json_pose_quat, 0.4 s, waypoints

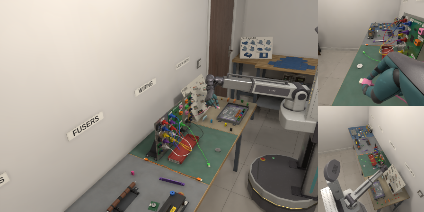R 610 319 1061, -59 24 -77, 38 92 -1, 0, tips 18 34 122, 16 60 122, 7 32 71, -8 29 65, -16 31 57. Base. Camera 367 1968 1964, 35 -81 -47, -93 -37 -6
{"arm": {"position": [0.610, 0.319, 1.061], "rotation": [0.332, -0.185, -0.923, -0.063], "gripper": 0.000, "thumb": [0.018, 0.034, 0.122], "index": [0.016, 0.060, 0.122], "middle": [0.007, 0.032, 0.071], "ring": [-0.008, 0.029, 0.065], "little": [-0.016, 0.031, 0.057]}, "base": [0.000, 0.000, 0.000]}

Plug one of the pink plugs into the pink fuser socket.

{"arm": {"position": [0.624, 0.326, 1.134], "rotation": [0.328, -0.236, -0.911, -0.084], "thumb": [0.019, 0.049, 0.116], "index": [0.018, 0.045, 0.118], "middle": [0.007, 0.032, 0.070], "ring": [-0.008, 0.029, 0.064], "little": [-0.016, 0.031, 0.059]}}
